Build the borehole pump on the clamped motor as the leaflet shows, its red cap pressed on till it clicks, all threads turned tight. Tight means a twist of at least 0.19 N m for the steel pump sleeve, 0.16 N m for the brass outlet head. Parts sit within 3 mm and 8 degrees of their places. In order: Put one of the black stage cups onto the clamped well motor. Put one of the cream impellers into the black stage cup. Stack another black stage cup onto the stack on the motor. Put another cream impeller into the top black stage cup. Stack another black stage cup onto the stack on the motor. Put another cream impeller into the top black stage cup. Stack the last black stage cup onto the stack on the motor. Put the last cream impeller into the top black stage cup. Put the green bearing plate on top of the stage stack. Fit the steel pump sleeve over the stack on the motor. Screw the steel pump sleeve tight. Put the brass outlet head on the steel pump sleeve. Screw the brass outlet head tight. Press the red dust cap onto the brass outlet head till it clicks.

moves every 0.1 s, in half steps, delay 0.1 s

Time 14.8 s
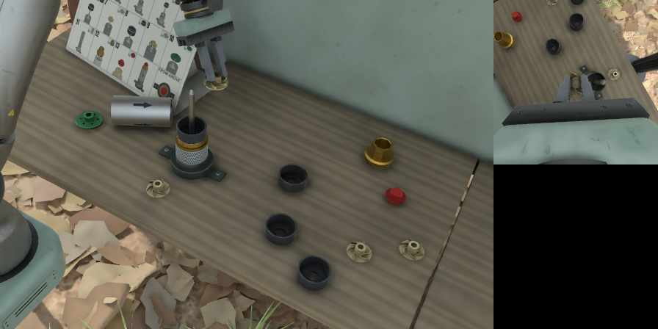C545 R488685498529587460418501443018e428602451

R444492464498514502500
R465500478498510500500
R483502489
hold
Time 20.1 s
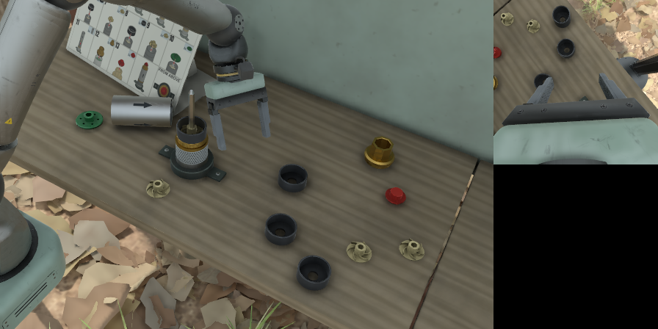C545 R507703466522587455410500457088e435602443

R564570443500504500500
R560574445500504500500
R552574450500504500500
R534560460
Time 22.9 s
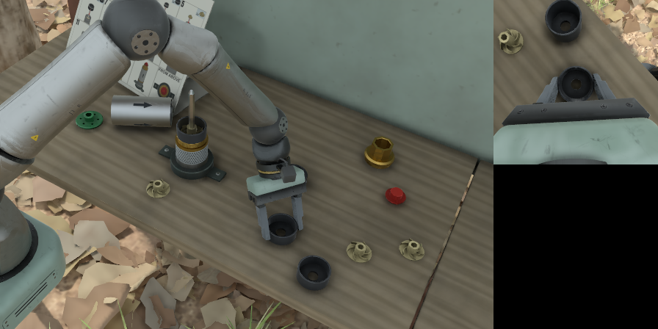C545 R528740441520587454408500461064e460623445

R498476502
R488456511e481472485
R479440519500498500500
R465428534500496500500
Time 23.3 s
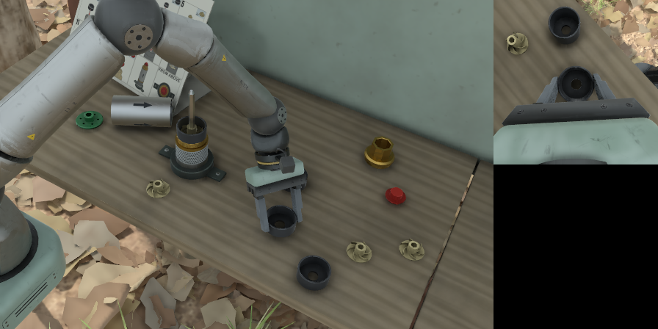C545 R526733443520587454408500461064e458619443

R454424546500496502500
R446422552500496502500
R444422553500496500500
R442422555500496500500
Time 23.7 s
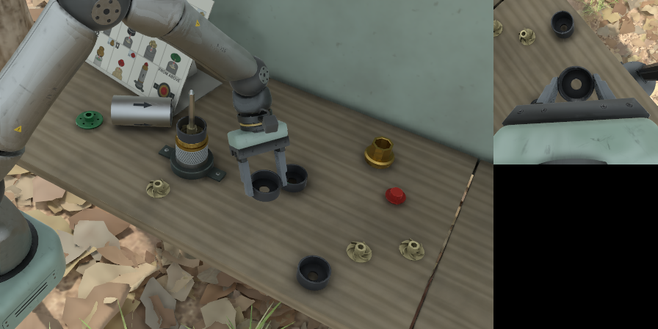C545 R516716453521587455410500457064e446609442

R444424555498496500500
R444424555498496502500
R444424555500496502500
R444424555500496500500
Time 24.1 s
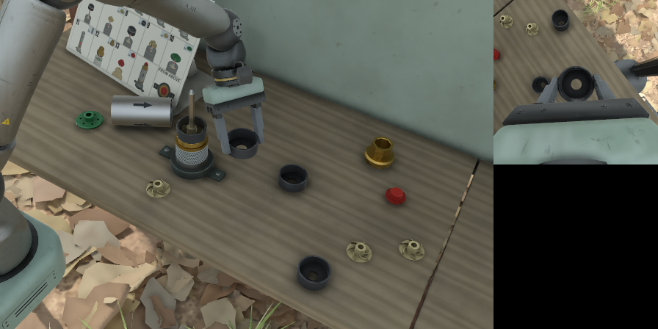C545 R503699465523587455411500454064e434601441

R444426555500496500500
R443438559500496500500
R439456559500496500500
R439476561498496500500
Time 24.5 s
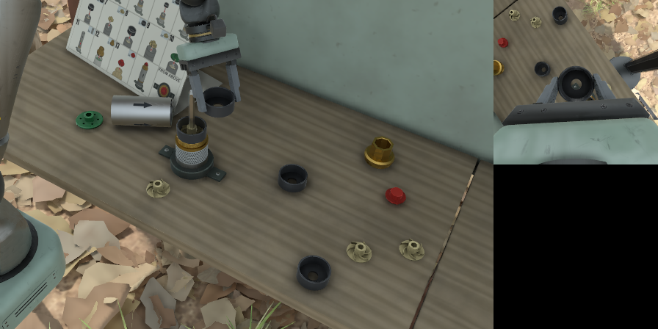C545 R491684478524587456413500451064e424596440

R441492559
R454506546500498502500
R469510529
R485506513
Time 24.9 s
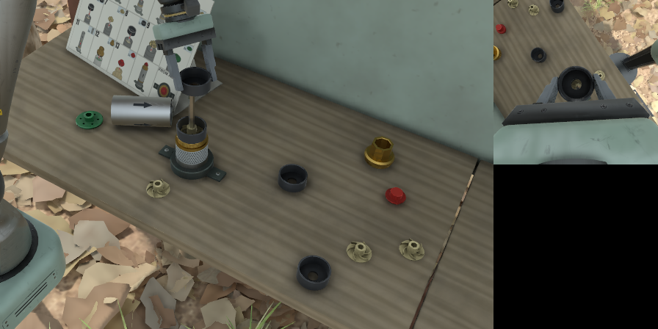C545 R479683489525587456414499450064e421596444

hold
hold
hold
R502512500
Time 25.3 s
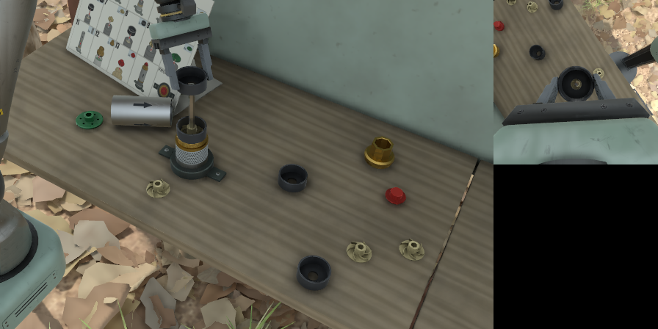C545 R478684490525587457414499450064e421596445

R502528500
R500552500
R500572500
R500580500500498498500
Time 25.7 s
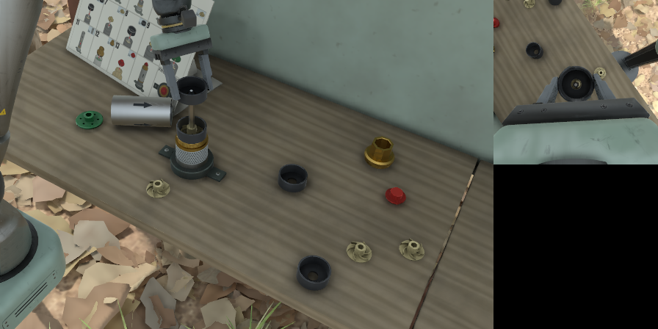C545 R478692490525587456414499450064e422598447

R500580500
R500566502
R500548502
R500528500
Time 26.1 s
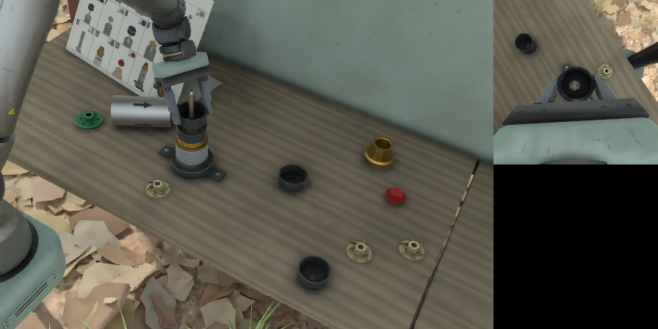C545 R478708490526586456414500449064e427602453

R500516498
hold
R500502500
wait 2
R500502500500500500515
